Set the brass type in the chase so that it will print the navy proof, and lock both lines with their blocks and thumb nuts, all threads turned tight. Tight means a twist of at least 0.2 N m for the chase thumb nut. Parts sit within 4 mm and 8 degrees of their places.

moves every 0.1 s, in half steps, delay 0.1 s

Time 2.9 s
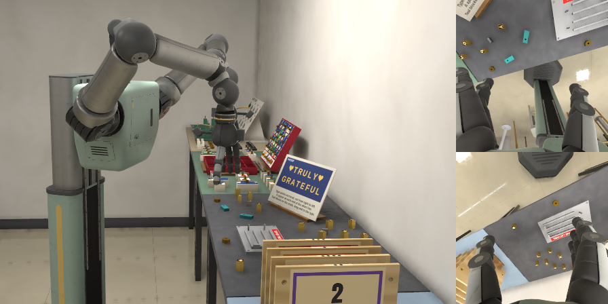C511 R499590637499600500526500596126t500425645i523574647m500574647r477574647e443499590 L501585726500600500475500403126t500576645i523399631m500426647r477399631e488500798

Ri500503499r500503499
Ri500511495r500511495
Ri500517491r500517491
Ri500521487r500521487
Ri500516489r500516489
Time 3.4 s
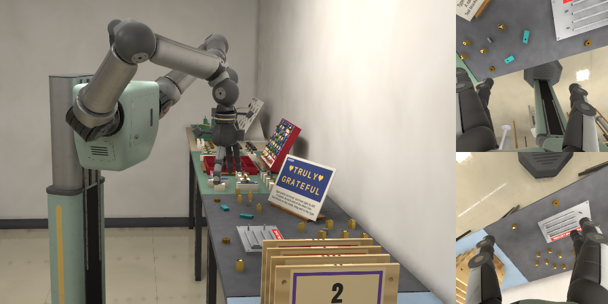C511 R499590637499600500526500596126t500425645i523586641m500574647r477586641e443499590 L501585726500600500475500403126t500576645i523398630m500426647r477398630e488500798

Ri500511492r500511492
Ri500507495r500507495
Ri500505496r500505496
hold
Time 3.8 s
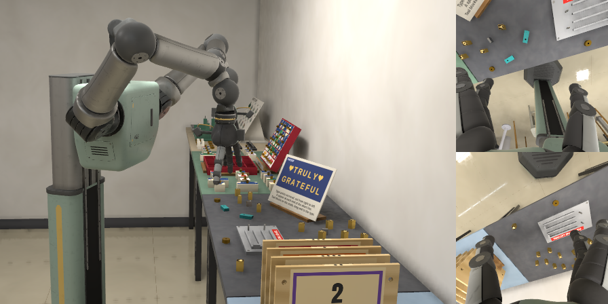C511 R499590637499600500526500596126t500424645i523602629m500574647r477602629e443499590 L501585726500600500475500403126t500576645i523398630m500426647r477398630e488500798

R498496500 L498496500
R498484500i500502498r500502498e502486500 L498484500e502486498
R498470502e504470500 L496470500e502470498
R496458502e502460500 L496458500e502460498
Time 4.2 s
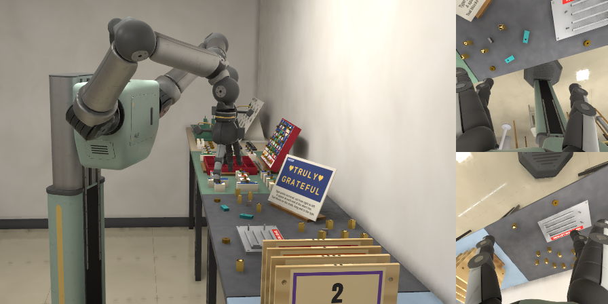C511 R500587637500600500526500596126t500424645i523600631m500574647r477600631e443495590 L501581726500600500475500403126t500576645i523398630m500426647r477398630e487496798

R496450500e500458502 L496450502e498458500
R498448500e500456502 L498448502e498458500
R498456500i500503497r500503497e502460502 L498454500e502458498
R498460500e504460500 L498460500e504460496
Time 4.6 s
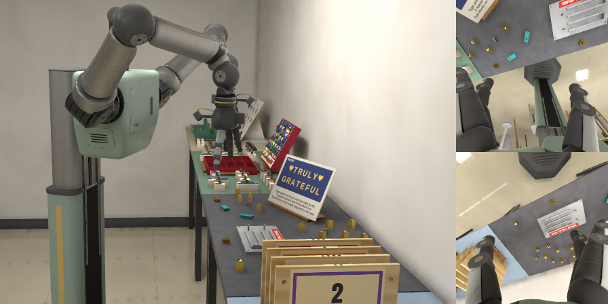C511 R499578637500600500526500596126t500424645i523601631m500574647r477601631e443488591 L500572726501600500475500403126t500576645i523398630m500426647r477398630e487489799

R498458500e504460500 L498458500e502460496
R498458500e504460502 L498458500e502458498
R496458502e502460502 L498458500e502458498
R496460502e504462502 L496460500e502460498
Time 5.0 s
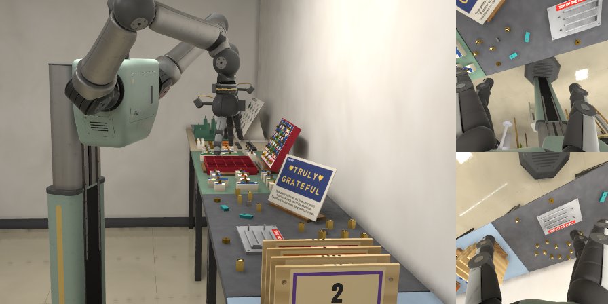C511 R499568637499600500526500596126t500424645i523600631m500574647r477600631e443477590 L501562726500600500475500403126t500576645i523398630m500426647r477398630e487478799

R498458500e504462500 L496458500e502460498
R498460500e504460500 L498460500e504460498
R498468500e506462500 L498468500e506462496
R498480500e506474500 L498480500e506474496
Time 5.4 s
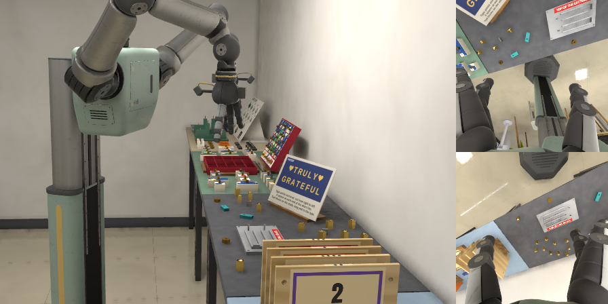C511 R499559637500600500526500596126t500424645i523600631m500574647r477600631e443468590 L500553726500600500475500403126t500576645i523398630m500426647r477398630e487469798

hold
hold
hold
hold
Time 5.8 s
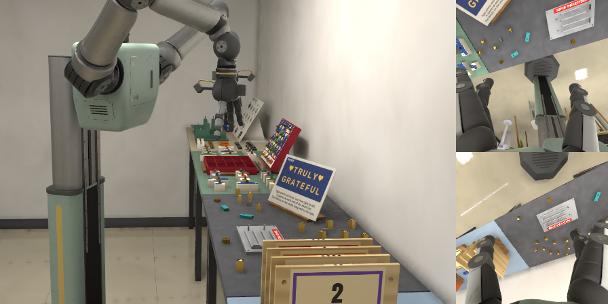C511 R499559637499600500526500596126t500424645i523600631m500574647r477600631e443467590 L501553726500600500475500403126t500576645i523398630m500426647r477398630e488468798

hold
B502499502
B508494510
B519486522
B530478535
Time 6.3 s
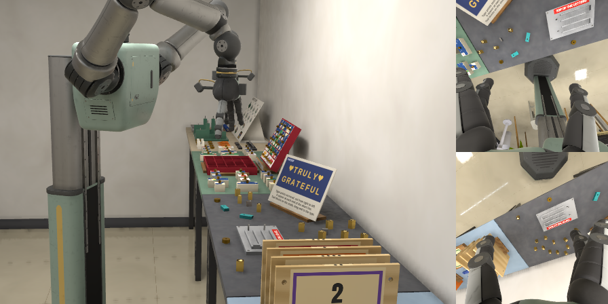C511 R502558638500600500524500597126t500424645i523600631m500574647r477600631e450467588 L501552726501600500477500403126t500576645i523398630m500426647r477398630e487468797

B539472545
B545468553
B549466558
B550466558
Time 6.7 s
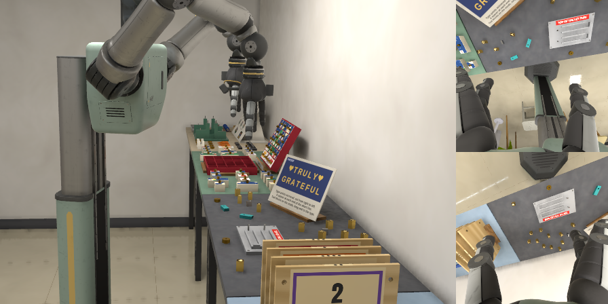C511 R522559635499600500512500599126t500424645i523600631m500574647r477600631e473467582 L511553724501600500489500401126t500576645i523398630m500426647r477398630e488468794

B548467556
B542471550
B534476541
B526482531
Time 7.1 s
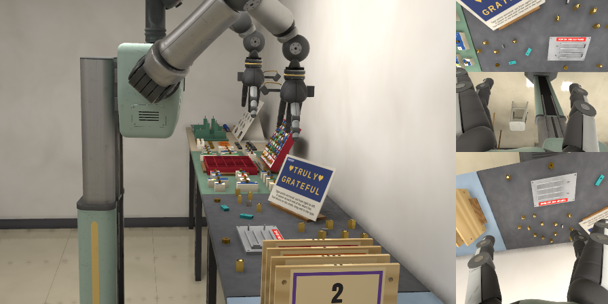C511 R550559638499600500495500600126t500424645i523600631m500574647r477600631e510467577 L524553723500600500506500400126t500576645i523398630m500426647r477398630e488468789

B515489518
hold
hold
hold
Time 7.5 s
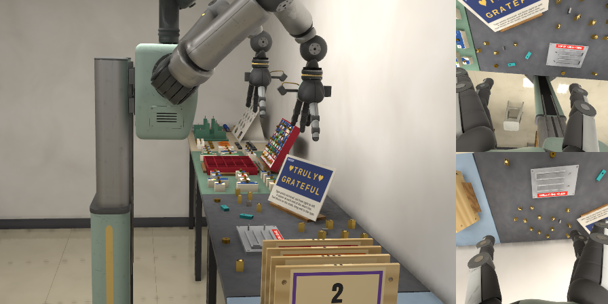C511 R559559641499600500489500599126t500424645i523600631m500574647r477600631e523466577 L528553724500600500512500401126t500576645i523398630m500426647r477398630e488468787

hold
hold
hold
hold
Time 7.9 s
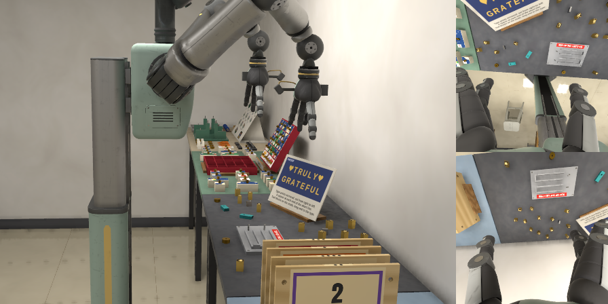C511 R558558641499600500489500599126t500424645i523600631m500574647r477600631e523467577 L527553724500600500512500401126t500576645i523398630m500426647r477398630e489468787

hold
hold
hold
R492500495500496500500t500503500i500502498m500498500r500502498 L504502494500494500500t500497500m500503500
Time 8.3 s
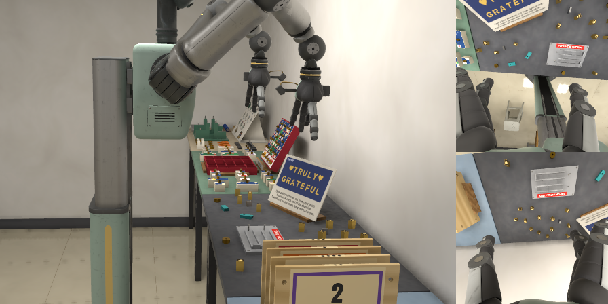C511 R558558641499600500489500599126t500424645i523600631m500574647r477600631e523467577 L527553724500600500512500401126t500576645i523398630m500426647r477398630e489468787

R487504491500490500500t500506500m500494500 L515504489500488500500t500494500m500506500
R479510484500482500500t500509500m500491500 L525510482502482500500t500491500m500509500
R473516480502478500500t500510500m500490500 L530518478502476500500t500490500m500510500
R468524477502474500500t500510500m500490500 L534526475500470500500t500490500m500510500
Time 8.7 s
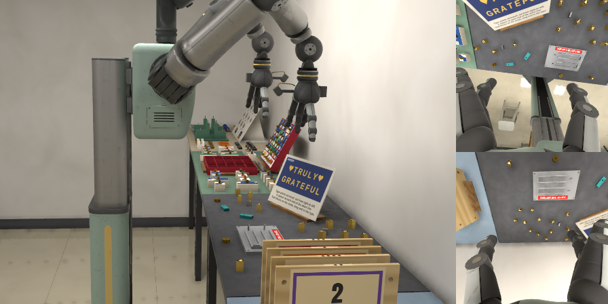C511 R556560639499600500482500598119t500430645i523600632m500567647r477600632e522467575 L531554722500600501520500402120t500570645i523398630m500432647r477398630e492468784

R464530477502472500500t500508500m500490500 L538532473500468500500t500492500m500511500
R464534477500472500500t500506499m500489499 L538538473502468500500t500494500m500511500
R466538477500472500500t500506499m500489499 L538542473502470500500t500494500m500511500
R466542477500472500500t500506500m500489500e498516478 L538546475500470498500t500494499m500511500
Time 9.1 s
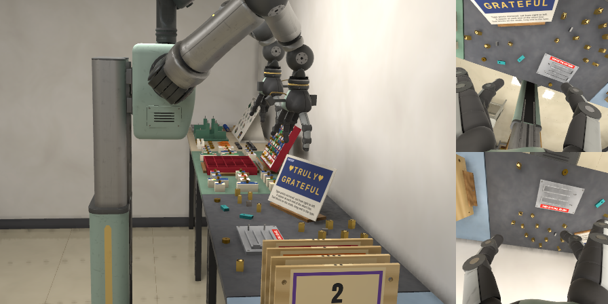C511 R549566634499600501462499593097t500440646i523600632m500555647r477600632e521470568 L539561716499600501542502409096t500560646i523398630m500446647r477398630e503470778

R466544477500472500500t500507500m500490500e500518480 L538548475500468498500t500493499m500511500
R464546477502472500500t500508500m500489500e504530476 L538552475500468500500t500492499m500511500
R464552477502472502500t500509500m500489500e512548471 L538556475500468500500t500491500m500512500
R466556477500472502500t500509499m500488500e516550475 L538560473502468500500t500491500m500511500
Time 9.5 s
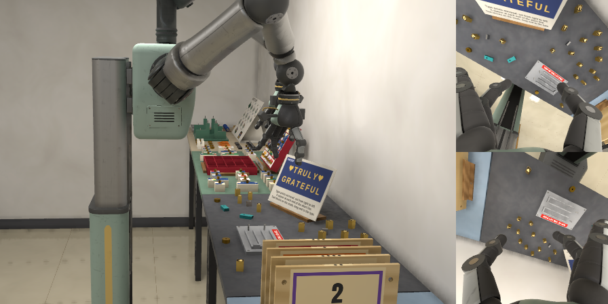C511 R541578629499600502441498581074t500448645i523600632m500540646r477600632e521478561 L550574710498600502565502424073t500551645i523398630m500460647r477398630e516478768

R466556477500472500500t500509499m500495500e510542481 L538562473502470500500t500491500m500505500
R464558477500472500500t500509500m500495500e510544481 L538564475500470500500t500491500m500504500
R464560479500472500500t500509500e514556477 L538566477500468498500t500491500
R464564479500472500500t500510500e514560477 L538570475500468498500t500490500
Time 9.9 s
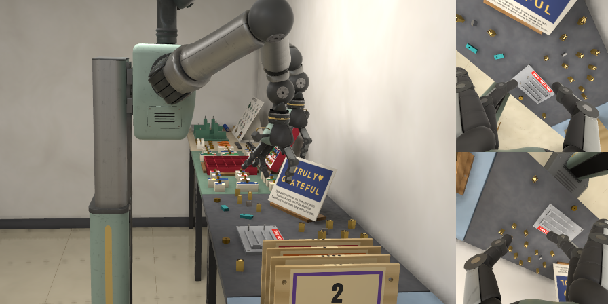C511 R534589624498600502427497568058t500457645i523600632m500533646r477600632e523486558 L558586705497600502579504439057t500543645i523398630m500468647r477398630e524485762

R466564479502474500500t500501500m500497500e508568477 L536568475500470500500t500499500m500504499
R473550486502478502500t500504499i500501499m500491498r500501499e506596472 L527554482500476500500t500496499i500501500m500510498r500501500
R483534491500486500500t500502500i500503497m500499500r500503497e502612470 L517536489500484500500t500498500i500499499m500500499r500499499
R487526491500490500500t500505500m500502500e494598475 L513528491500488498500t500498500m500499500
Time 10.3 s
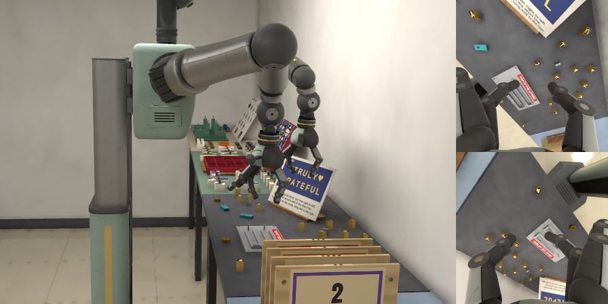C511 R527603620496600502414496551045t500464645i523599632m500526646r477599632e524508550 L567601699496600502591504460044t500536645i523400631m500475646r477400631e532497753

R485524491498490500500t500501500m500502500e493570481 L513526493500488498500t500496500m500495501
R485524493498490500500m500502500 L513528493500488500500i500497497r500497497
R477540490500484500500t500502500 L521544488500482500500e516534471
R471560484500478500500t500504500i500503497m500496500r500503497 L532566480500474500500e521550458
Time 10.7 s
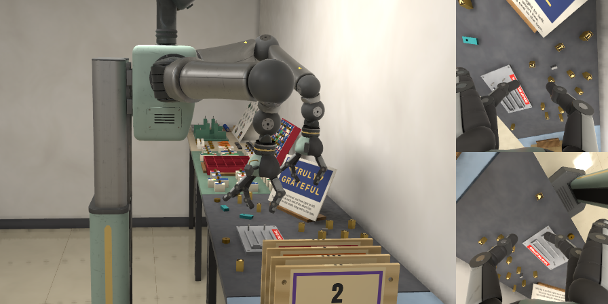C511 R525608618496600501411496545045t500466645i523599632m500528646r477599632e523518548 L570607697496600502594504467045t500533645i523399631m500471646r477399631e533501750

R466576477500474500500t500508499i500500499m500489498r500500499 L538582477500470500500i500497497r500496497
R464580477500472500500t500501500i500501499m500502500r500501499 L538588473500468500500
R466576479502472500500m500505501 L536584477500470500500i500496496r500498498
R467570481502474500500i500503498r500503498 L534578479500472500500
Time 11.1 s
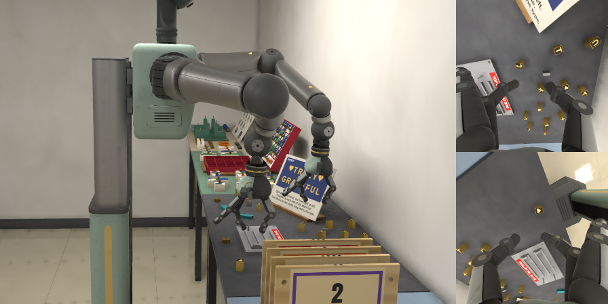C511 R517626612495600501403495525037t500470644i523597634m500525645r477597634e518529544 L579626691495600501599505491044t500532645i523400632m500470647r477397629e538519736

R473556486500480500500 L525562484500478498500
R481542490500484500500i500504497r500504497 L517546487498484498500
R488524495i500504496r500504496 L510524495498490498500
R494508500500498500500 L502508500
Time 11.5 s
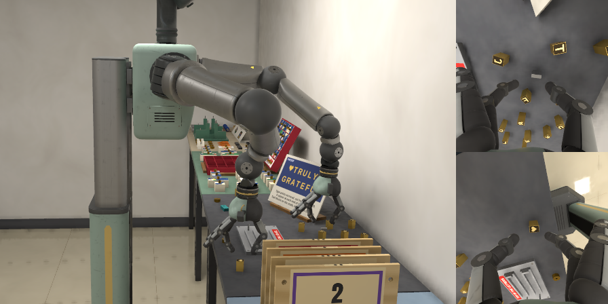C511 R513638609495600501401495511043t500469645i523600631m500529647r477600631e516534542 L585639688495600499600505507044t500532645i523400631m500470647r477397629e538529729

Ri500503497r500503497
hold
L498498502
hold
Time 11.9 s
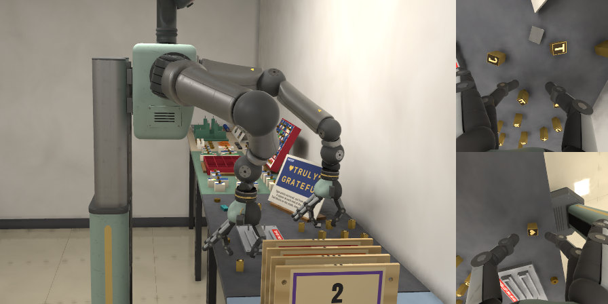C511 R512638609495600501401495511043t500469645i523599632m500529647r477599632e515534542 L585639688495600499600505507044t500532645i523400631m500470647r477397629e538529729

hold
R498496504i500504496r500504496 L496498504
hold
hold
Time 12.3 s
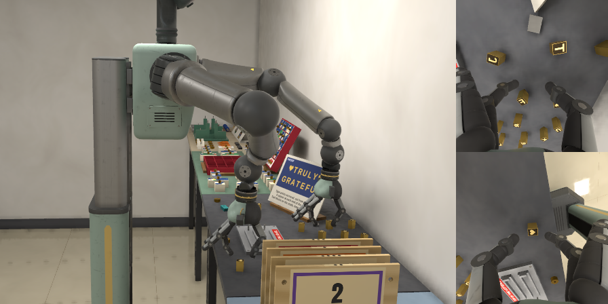C511 R512638609495600501401495511043t500469645i523600632m500529647r477600632e516534543 L585639688495600499600505507044t500532645i523400631m500470647r477397629e538529729

hold
R496502502i500503497m500499500r500503497 L485482517500498500500i500497498m500501500
R494506502 L471468536500496500500
R494504504t500504500i500502498m500494499r500502498 L455462559500494500500t500496499i500499499m500506499r500502501
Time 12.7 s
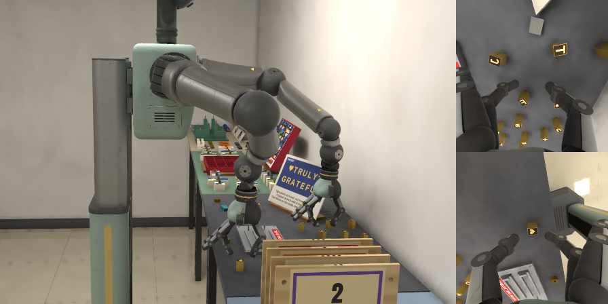C511 R512639609495600501401495511043t500469645i523600632m500529647r477600632e516535543 L583637690495600500600505508044t500532645i523399631m500470647r477397629e538526736

Rt500501500i500503497m500499500r500503497 L440464578500494500500t500499500i500499499m500501500r500501500
Rt500501500m500498500e500500498 L431476589500492500500t500498500m500502500r500499500e478468605
Rt500501500i500503498m500501500r500503498 L429492593500492502500t500494499i500502502m500508498r500501501
Rm500501500 L427498593500492502500t500499500i500500499m500501500r500499500
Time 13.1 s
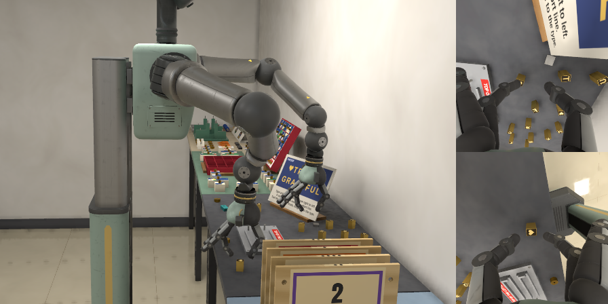C511 R512639610495600501401495511039t500470645i523599633m500527646r477599633e516535543 L570631707496600499599504514039t500530645i523398629m500473646r477398629e533519759

Ri500504496r500504496 L426498595500490502500m500498501
Ri500502498r500502498 L424498596500490502500i500499499
L424498594500492500500i500496496
L426498595500492500500i500496496m500499500e429508593
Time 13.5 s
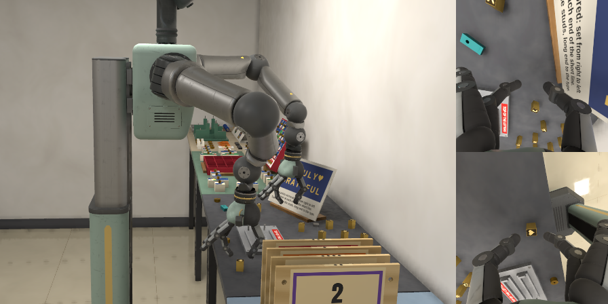C511 R512639610495600501401495511039t500471645i523602630m500527646r477602630e516535543 L556631725495600499598505520037t500529644i523401632m500474647r477397629e525518776

L426500595500492502500
L424506596500490502500i500496496e411522583
L427512593502490500500i500496496e410524573
L429522589502492500500
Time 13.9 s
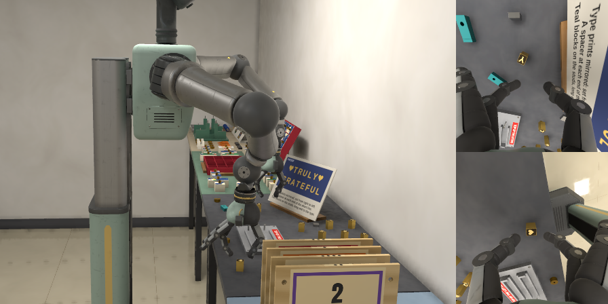C511 R512639610495600501401495511039t500471645i523602629m500527646r477602629e516535543 L538632749495600498596505527038t500529645i523400632m500473647r477397629e501521801

L438528579500494500500e416520550
L451524562500494500500e429528535
L467516542
L482506521502498500500
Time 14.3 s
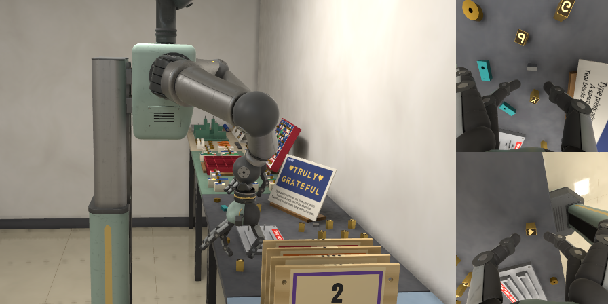C511 R512639610495600501401495511039t500471645i523602629m500527646r477602629e516535543 L527637763496600498595505531038t500529645i523400632m500473647r477397629e487525808

hold
hold
hold
hold
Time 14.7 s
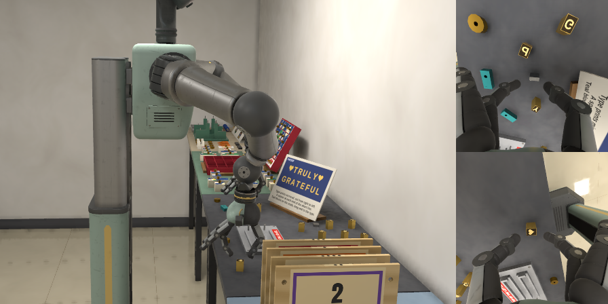C511 R512639610495600501401495511039t500471645i523602629m500527646r477602629e516535543 L525638766495600499595505532038t500529645i523400632m500473647r477397629e484526810

hold
hold
R496500498
hold
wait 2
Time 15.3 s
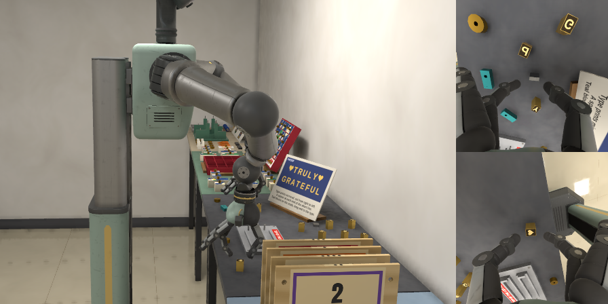C511 R512639610495600501401495511039t500471645i523602629m500527646r477602629e515535543 L525638766495600499595505532038t500529645i523400632m500473647r477397629e484526810

L502510500t500497501i500497497m500504500
L504522502498500500500t500496501m500505500
L500526502t500496500m500505500
L498524500t500495500m500505500
